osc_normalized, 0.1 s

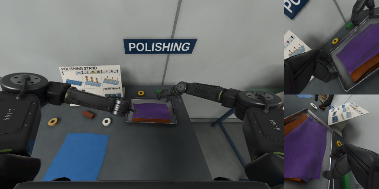R 586 -160 56, 8 0 -100, 38 92 3, 44, tips 13 11 105, 17 68 105, 4 68 106, -11 68 103, -23 70 92. L 467 82 103, 0 -1 -100, -100 4 0, 20, tips 13 -23 104, 18 -56 105, 4 -56 105, -11 -56 102, -23 -58 92. Base. Head 0 48. Camera 134 -1 627, 67 0 -75, 0 -100 0

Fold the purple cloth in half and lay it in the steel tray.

[-0.010, 0.003, -0.016, -0.008, 0.001, 0.105, -0.10, 0.000, 0.000, 0.000, 0.000, 0.000, 0.000, 0.000, 0.000, 0.000, 0.000, 0.000, 0.000, 0.000, 0.000, 0.000, 0.000, 0.000, 0.000, 0.000, 0.000, 0.000, 0.50, 0.000, 0.000, 0.000, 0.000, 0.000, 0.000, 0.000, 0.000, 0.000, 0.000, 0.000, 0.000, 0.000, 0.000, 0.000, 0.000, 0.000, 0.000, 0.000, 0.000]
